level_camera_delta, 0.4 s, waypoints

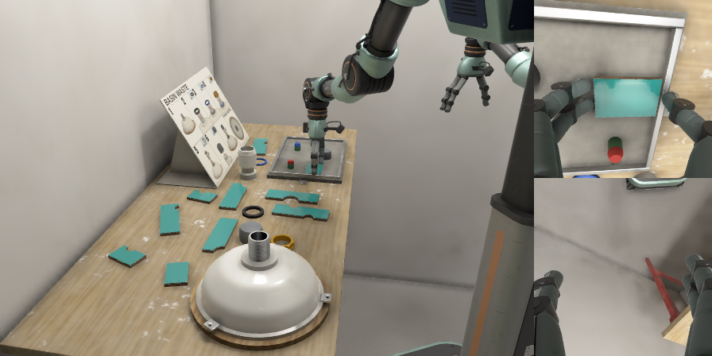R 606 440 1429, 0 100 0, -95 0 -32, 126, tips 0 -75 146, 12 74 147, -12 74 147. L 146 611 1368, 0 100 -9, -19 -9 -98, 75, tips 0 51 145, 12 -41 146, -12 -40 146. Base. Camera 643, 0 43 90, 100 1 0

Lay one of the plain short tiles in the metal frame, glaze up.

R500500500500500500500 L500500500500500500511t500499500i500491500m500485500 B500500500
